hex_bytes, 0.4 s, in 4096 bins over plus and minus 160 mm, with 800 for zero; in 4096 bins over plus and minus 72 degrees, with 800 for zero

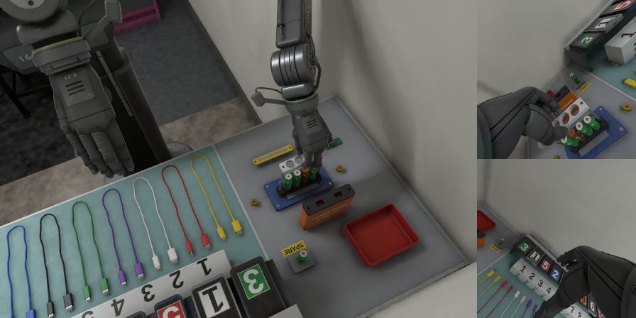R -200 395 281, 0 100 0, 40 0 -92, 81, tips 13 -10 103, 18 89 104, 3 90 105, -11 90 102, -24 88 86. L 101 633 384, 0 100 0, -40 0 92, 17, tips 13 -24 104, 20 -54 105, 5 -54 105, -8 -34 48, -18 -34 44. Base. Camera 774, -5 85 52, 100 6 0

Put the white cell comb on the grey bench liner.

80080480280080080000080080080080080080080080080080080080080080080079D8F17BE800800800F7F8008008008008008008008008008047EF7ED7FB7F47F3800800800
